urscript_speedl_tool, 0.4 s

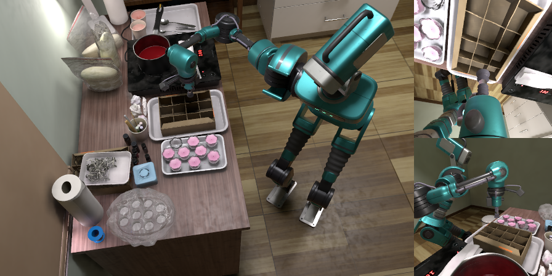R -125 1082 879, 0 100 0, -65 0 76, 40. Camera 1221, -5 84 54, 100 6 0

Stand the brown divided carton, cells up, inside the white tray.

speedl(in_tool([0.002, -0.001, -0.012, 0.00, 0.00, 0.00]), a=5)
rq_move(0)
